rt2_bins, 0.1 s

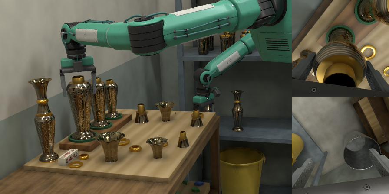R 561 -126 746, 0 0 -100, 0 100 0, 110. L 575 595 1037, 0 1 -100, -57 -82 -1, 93. Base. Camera -692 1599 1394, 67 -71 -24, -74 -67 -6

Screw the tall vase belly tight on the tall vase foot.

0 128 128 128 128 128 128 0 129 128 129 127 129 129 131 128 128 128
